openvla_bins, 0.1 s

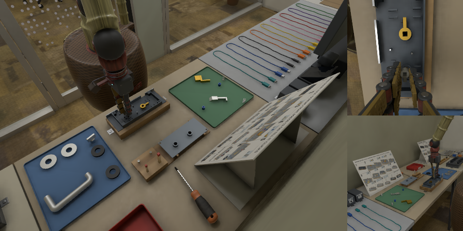R -175 -23 775, -2 60 80, 66 60 -44, 13. Base. Camera 1479, -1 -63 -77

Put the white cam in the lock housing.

129 130 130 134 125 131 13 128 128 128
